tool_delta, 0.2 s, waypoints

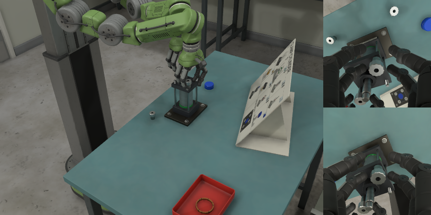R 75 746 1122, 0 100 0, -87 0 -50, 34, tips 19 -25 146, 18 25 147, -18 25 147, -18 -25 147. L 43 746 1242, 0 100 0, 87 0 49, 33, tips 18 25 146, 18 -25 147, -18 -25 147, -18 25 146. Base. Camera 935, -3 61 79, 100 5 0

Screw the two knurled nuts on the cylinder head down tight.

R498492500500500445485t500509500i500490500m500491500r500509500 L498492501500500445485t500492500i500510500m500509500r500491500 B500500500
